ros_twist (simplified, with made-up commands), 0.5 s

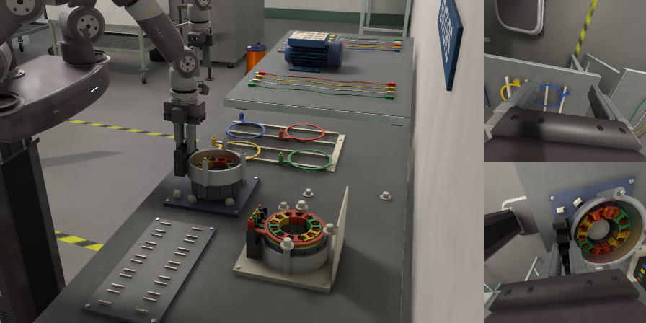R 416 45 116, -2 -6 -100, 100 0 -2, 20. L 297 475 189, 0 0 -100, 0 100 0, 94. Base. Camera 911 -1053 687, -26 85 -46, 96 29 -1

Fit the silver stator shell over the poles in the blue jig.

right_twist: {linear: {x: 0.001, y: -0.008, z: -0.014}, angular: {x: 0.06, y: -0.04, z: 0.00}}
right_gripper: {position: 0.000}
left_twist: {linear: {x: 0.000, y: 0.000, z: 0.000}, angular: {x: 0.00, y: 0.00, z: 0.00}}
left_gripper: {position: 0.094}
cmd_vel: {linear: {x: 0.000, y: 0.000}, angular: {z: 0.000}}
